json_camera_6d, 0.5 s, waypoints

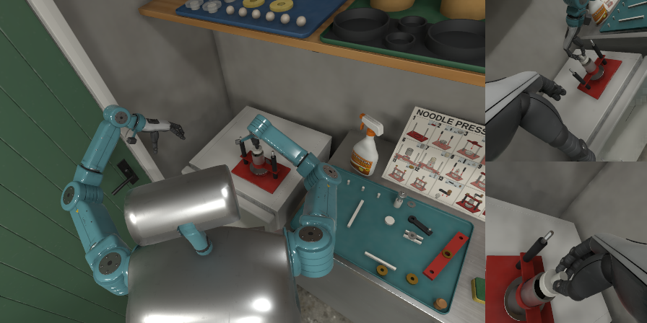R 60 -73 1180, 15 63 76, -13 -75 65, 10, tips 15 35 124, 24 60 125, 6 59 125. L -283 -68 1058, 16 64 76, -83 50 -25, 96, tips 15 12 123, 21 -106 124, 4 -106 125. Base. Camera 986, -15 -64 -76
{"right": {"position": [0.060, -0.073, 1.180], "rotation": [-0.979, 0.201, 0.028, -0.134, -0.747, 0.652], "gripper": 0.010, "thumb": [0.015, 0.035, 0.124], "index": [0.024, 0.060, 0.125], "middle": [0.006, 0.059, 0.125]}, "left": {"position": [-0.283, -0.068, 1.058], "rotation": [0.538, 0.588, -0.605, -0.828, 0.502, -0.250], "gripper": 0.096, "thumb": [0.015, 0.012, 0.123], "index": [0.021, -0.106, 0.124], "middle": [0.004, -0.106, 0.125]}, "base": [0.000, 0.000, 0.000]}

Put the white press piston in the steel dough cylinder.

{"right": {"position": [0.061, -0.068, 1.180], "rotation": [-0.983, 0.184, 0.008, -0.137, -0.757, 0.638], "gripper": 0.000, "thumb": [0.016, 0.046, 0.121], "index": [0.023, 0.053, 0.123], "middle": [0.006, 0.054, 0.122]}, "left": {"position": [-0.283, -0.068, 1.058], "rotation": [0.538, 0.588, -0.605, -0.828, 0.502, -0.250], "gripper": 0.096, "thumb": [0.015, 0.012, 0.123], "index": [0.021, -0.106, 0.124], "middle": [0.004, -0.106, 0.125]}, "base": [0.000, 0.000, 0.000]}
